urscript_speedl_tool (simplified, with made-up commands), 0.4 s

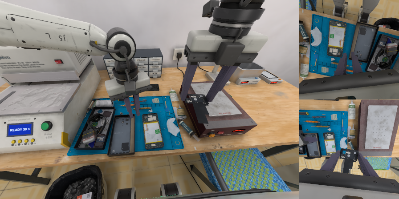R 145 212 222, 0 100 0, 100 0 -6, 70. L -63 336 247, 1 100 -2, -90 1 -43, 17. Base. Head -5 46. Camera 418, 0 72 70, 100 0 0

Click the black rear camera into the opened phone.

right: speedl(in_tool([0.000, 0.000, 0.000, 0.00, 0.00, 0.00]), a=5)
right: rq_move(122)
left: speedl(in_tool([-0.199, 0.111, 0.025, 0.01, -0.06, -1.14]), a=5)
left: rq_move(221)
set_base([0.000, 0.000, 0.000])
set_head([0.00, 0.00])
